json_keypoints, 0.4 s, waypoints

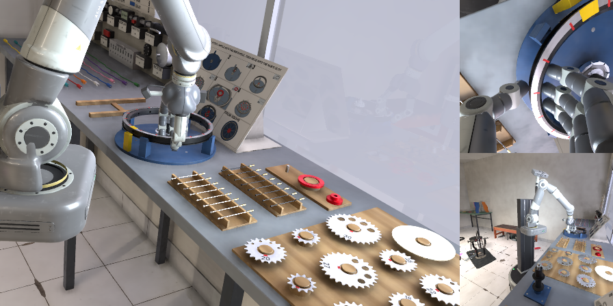R 353 367 69, -1 21 -98, -8 97 21, 19, tips 0 -24 175, 30 22 178, 0 18 178, -30 22 179. Base. Camera 231 -864 552, 21 90 -38, 98 -16 15
{"arm": {"points": [354.6, 342.0, 186.2, 354.7, 348.5, 64.8, 351.7, 386.3, 73.0], "thumb": [0.0, -24.4, 175.3], "index": [30.3, 22.3, 178.4], "middle": [0.0, 17.7, 178.0], "ring": [-30.3, 22.2, 178.6]}, "base": [0.0, 0.0, 0.000]}

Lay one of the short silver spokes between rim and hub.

{"arm": {"points": [354.4, 341.7, 186.0, 355.3, 337.5, 62.2, 350.6, 397.3, 75.4], "thumb": [0.0, -34.1, 175.1], "index": [30.3, 31.4, 178.2], "middle": [0.0, 30.9, 177.8], "ring": [-30.3, 31.4, 178.4]}}
